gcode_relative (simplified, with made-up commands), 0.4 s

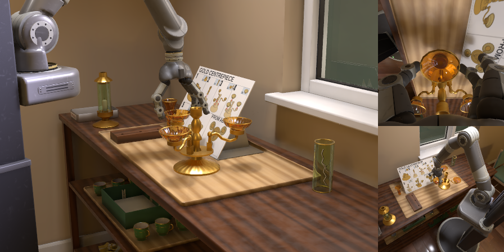R 530 -102 953, -1 -7 -100, 93 -37 2, 88, tips 0 -60 176, 30 95 176, 0 52 178, -30 95 176. Base. Camera -715 -1387 1374, 69 68 -26, 70 -71 -1

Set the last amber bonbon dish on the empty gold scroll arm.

G91 G1 X-0.1 Y0.1 Z-1.3 A0.0 B0.0 C0.0 S92.8
M100 (thumb) 0.0 -9.6 0.3
M100 (middle) 0.0 12.4 1.1
